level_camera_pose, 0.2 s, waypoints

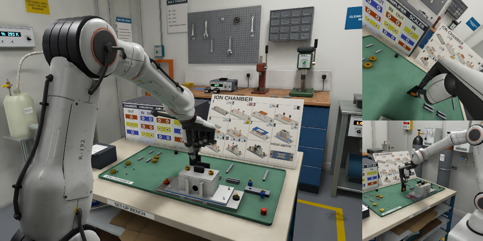R 44 406 941, 4 100 6, 50 -7 87, 0, tips 21 54 177, 23 76 178, 9 62 103, -14 57 92, -30 56 82. Base. Camera 491, -1 27 96, 100 3 0
R511601485504600506550493587000t500500500i500500500m500500500r500500500l500500500 B500500500

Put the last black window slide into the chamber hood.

R511599485t501511496i502490497m500500495r500500496l501501496
